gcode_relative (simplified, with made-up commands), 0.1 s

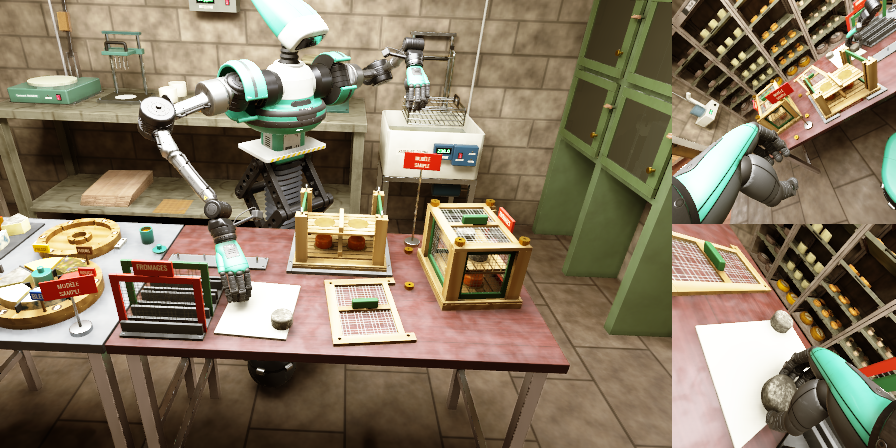R 446 -503 32, 0 0 -100, 97 -25 0, 50, tips 15 12 125, 21 78 125, 4 76 126, -12 75 122, -27 90 109. L 323 306 384, 0 0 -100, -79 61 0, 32, tips 15 -24 124, 21 -70 125, 4 -70 125, -13 -71 122, -28 -73 109. Base. Camera 1325 -1009 766, -63 61 -47, 68 73 3

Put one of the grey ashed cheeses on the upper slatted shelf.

T1 G91 G1 X0.0 Y0.0 Z0.0 A0.0 B0.0 C0.0 S33.7
T1 M100 (thumb) 0.5 4.6 -1.0
T1 M100 (index) 0.0 -2.3 -0.5
T1 M100 (middle) 0.0 -0.9 0.0
